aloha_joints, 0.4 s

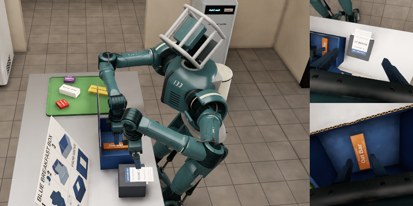R joints 92 4 -91 90 -88 89 -81, 402 65 915, 0 0 -100, 22 98 0, 45. L joints 115 63 -91 94 -63 114 -158, 399 331 1085, -19 -13 -97, 26 95 -17, 110. Torso joints 340. Base. Camera 782 1298 2171, -32 -71 -63, -93 36 7
[2.001, 1.098, -1.589, 1.645, -1.106, 1.998, -2.750, 1.00, 1.613, 0.077, -1.593, 1.578, -1.532, 1.552, -1.419, 0.41, 0.340, 0.000, 0.000, 0.000]

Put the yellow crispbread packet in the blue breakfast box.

[2.001, 1.098, -1.589, 1.645, -1.106, 1.998, -2.750, 1.00, 1.703, 0.246, -1.499, 1.762, -1.422, 1.649, -1.352, 0.52, 0.340, 0.000, 0.000, 0.000]
